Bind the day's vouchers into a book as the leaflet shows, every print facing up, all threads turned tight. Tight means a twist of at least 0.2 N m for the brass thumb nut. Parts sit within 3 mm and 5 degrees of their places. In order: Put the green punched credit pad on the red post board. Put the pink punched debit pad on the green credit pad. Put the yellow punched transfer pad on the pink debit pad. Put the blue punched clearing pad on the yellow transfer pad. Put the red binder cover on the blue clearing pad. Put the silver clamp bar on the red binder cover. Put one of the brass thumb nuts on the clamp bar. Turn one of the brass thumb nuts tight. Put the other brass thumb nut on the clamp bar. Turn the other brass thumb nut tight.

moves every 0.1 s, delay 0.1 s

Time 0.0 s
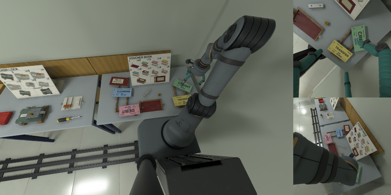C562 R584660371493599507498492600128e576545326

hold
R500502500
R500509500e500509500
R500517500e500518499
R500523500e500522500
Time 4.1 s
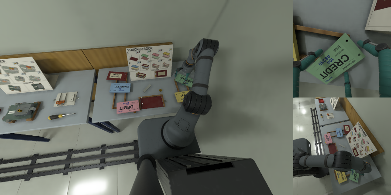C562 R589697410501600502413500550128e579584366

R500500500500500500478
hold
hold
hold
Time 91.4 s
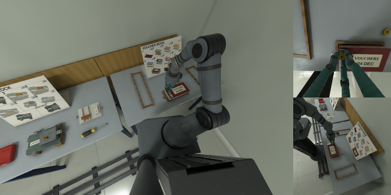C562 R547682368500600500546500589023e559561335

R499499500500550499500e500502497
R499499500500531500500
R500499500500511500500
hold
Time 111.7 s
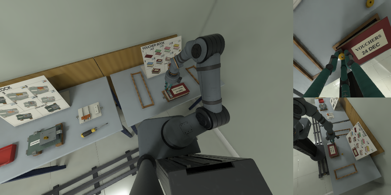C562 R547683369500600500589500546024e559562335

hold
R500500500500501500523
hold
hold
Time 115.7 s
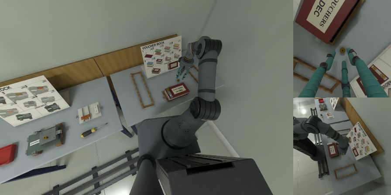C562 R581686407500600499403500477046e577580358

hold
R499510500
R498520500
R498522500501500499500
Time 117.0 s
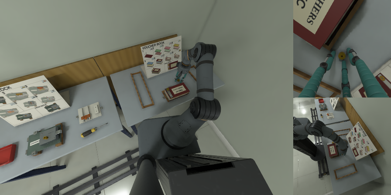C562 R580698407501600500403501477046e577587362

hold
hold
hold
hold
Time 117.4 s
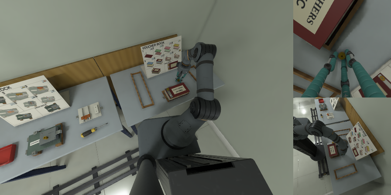C562 R580698407501600500403501478026e577587361

hold
hold
hold
R500498500
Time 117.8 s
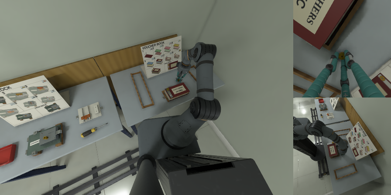C562 R580698407501600500403501478023e576587361

R500494500
R500481500
R499469498500498500500e500481489
R495464489499486501500
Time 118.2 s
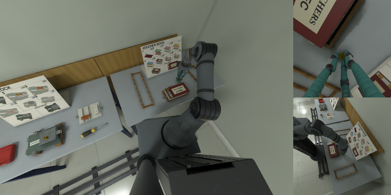C562 R580694407501600501403501477023e576585360

R490465481499473501500
R485475475499464500500
R483484471499458500500
R482489470499456500500
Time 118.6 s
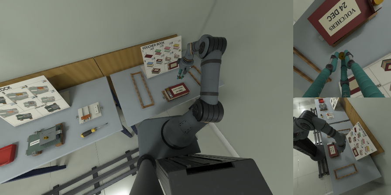C562 R576680400500600501417501444023e575572351

R483490470498456501500
R483490470498456501500
R482491470499457500500
R482493469499457500500e492486478
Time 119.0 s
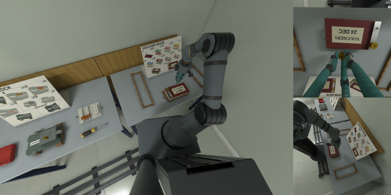C562 R569676387500600501471501404023e572563342

R483494469498456500500e493490479
R483496470498456501500
R483499471499457501500
R483501471499456501500
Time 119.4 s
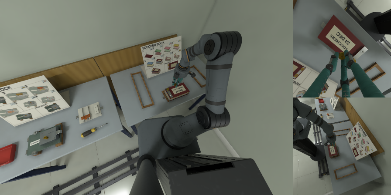C562 R561673373500600501537500407023e568557332

R483503470499456500500
R483505470499457500500
R484506472499460501500
R487505478499467501500
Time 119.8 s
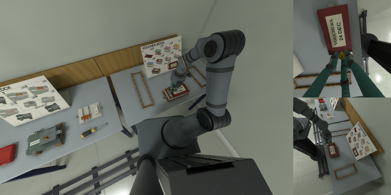C562 R554674360501600501587500451023e564553325

R491503484499476500500
R495502491499488500500
hold
R500500500500500501500
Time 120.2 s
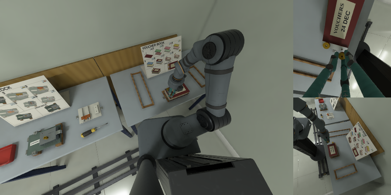C562 R550676352500600500599500486023e561552323

hold
R500500500500500500500
R500500500
R501500501
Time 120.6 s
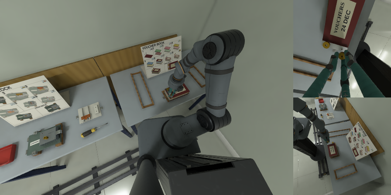C562 R549676352500600500599500486023e561552323

R504502504500496500500
R507504506500492500500
R506505506500492500500
R504506504500495500500
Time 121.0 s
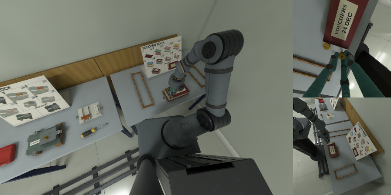C562 R551677354500600500600500492023e562553325

R502507502501497499500
R501506501
R500506500500500500500
R500507500
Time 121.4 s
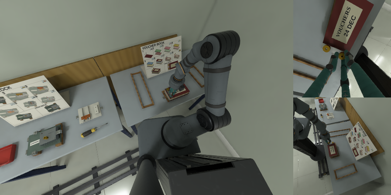C562 R552680355501600501600499498023e562555327

hold
hold
R500501500500523500500e502503497
R500501501501546500500
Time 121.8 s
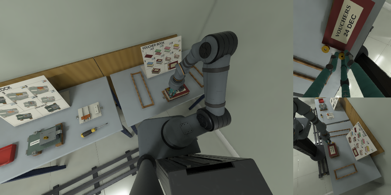C562 R552681355500600500600500498023e562556328

R500501500501554499500
R500501501500555499500
R500501500500554500500
R501501500501554500500
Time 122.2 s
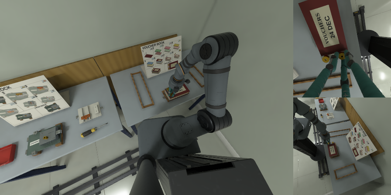C562 R552681355500600500571500429023e562556327

R501501500500554500500
R501501500500554500500
R501501500500555500500
R501501500500555500500
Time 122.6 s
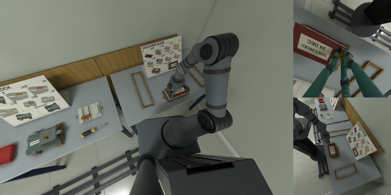C562 R552681355500600500495500400023e562556326

R501501500500554499500
R500501500500554499500
R500501500500554500500
R500501500500554500500
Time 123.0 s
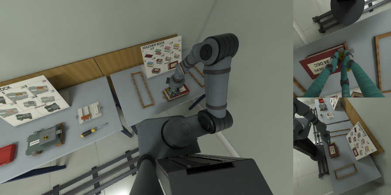C562 R552681355500600500423500437023e562557326

R500501500500554499500
R500501500501554499500
R500501500501554500500e503511484
R500501500500554500500
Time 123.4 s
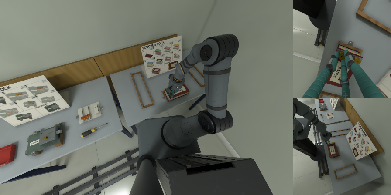C562 R552681355500600500401500514023e562557326

R500501499501554500500
R500501500501555500500
R500501500501554499500
R500501500501554499500
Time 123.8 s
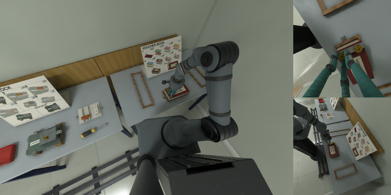C562 R552682354500600500444500583023e564560321

R500501500500554499500
R500501500500554500500
R500501500501554500500e500499501
R500501500501554499500
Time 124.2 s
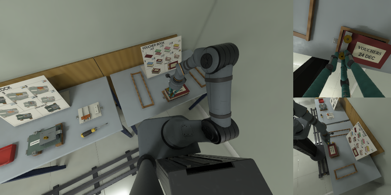C562 R552682355500600500524500597023e564561320

R500501501500554499500
R500501501500551500500
R500501501500531500500
R500501501500511500500
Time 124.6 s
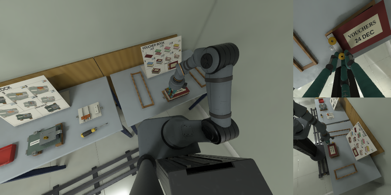C562 R552681355500600500587500550023e564561321

hold
hold
R500501501500476500510
R500501501500453500500
